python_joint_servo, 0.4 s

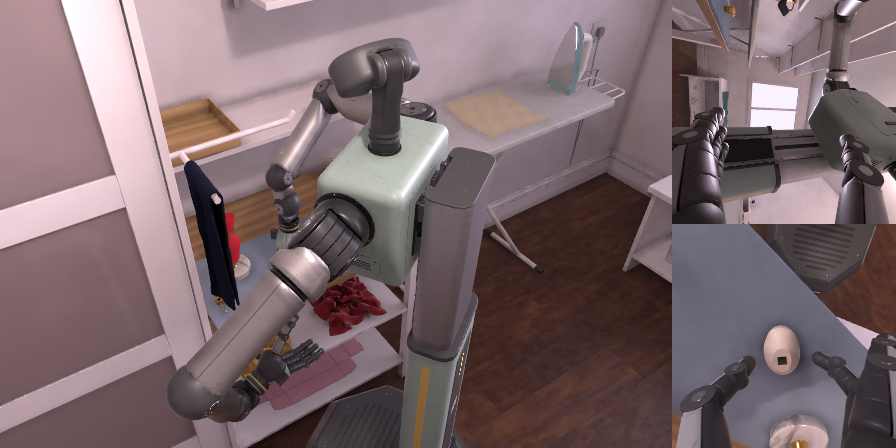R joints 83 31 -119 114 -61 -17 64, 390 -135 787, -1 2 -100, -25 97 3, 63, tips 0 -41 145, 23 98 133, 0 40 146, -23 102 129. L joints 39 57 -113 92 -2 81 -156, 195 140 865, -32 -90 30, 19 25 95, 126, tips 0 76 145, 23 -74 147, 0 -74 147, -23 -74 147. Torso joints 766. Base. Camera -319 948 2004, 35 -69 -63, -90 -44 -2
right.servo_j([1.456, 0.546, -2.076, 1.985, -1.057, -0.298, 1.124])
right.gripper.move(0.063)
right.move_thumb(0.000, -0.041, 0.145)
right.move_index(0.023, 0.098, 0.133)
right.move_middle(0.000, 0.040, 0.146)
right.move_ring(-0.023, 0.102, 0.129)
left.servo_j([0.689, 0.992, -1.975, 1.599, -0.030, 1.406, -2.730])
left.gripper.move(0.126)
left.move_thumb(0.000, 0.076, 0.145)
left.move_index(0.023, -0.074, 0.147)
left.move_middle(0.000, -0.074, 0.147)
left.move_ring(-0.023, -0.074, 0.147)
torso.move(0.766)
base.move(0.000, 0.000, 0.000)

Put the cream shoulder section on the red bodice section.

right.servo_j([1.414, 0.538, -2.089, 1.945, -1.024, -0.325, 1.089])
right.gripper.move(0.064)
right.move_thumb(0.000, -0.042, 0.145)
right.move_index(0.023, 0.103, 0.129)
right.move_ring(-0.023, 0.102, 0.130)
